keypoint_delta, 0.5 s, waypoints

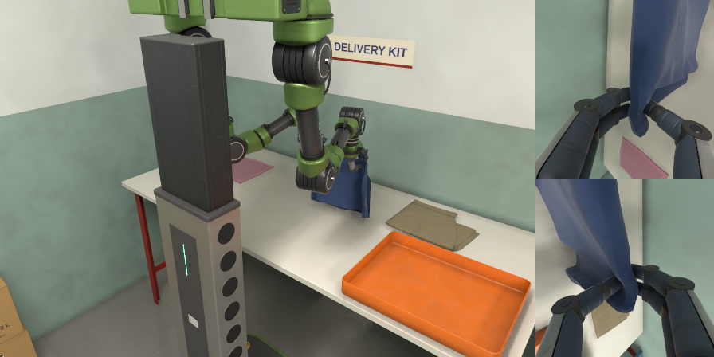R 354 655 1497, 44 75 50, 48 -67 57, 3, tips 0 -10 141, 12 11 145, -12 10 147. L 201 654 1626, 44 74 51, -49 67 -56, 2, tips 0 25 143, 12 5 144, -12 5 144. Base. Camera 1704, -1 43 90, 100 2 0

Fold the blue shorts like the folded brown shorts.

R500500500502496502498502497t500518491i500485492m500478489 L500500500501496503497502498t500480492i500514491m500514491 B500500500
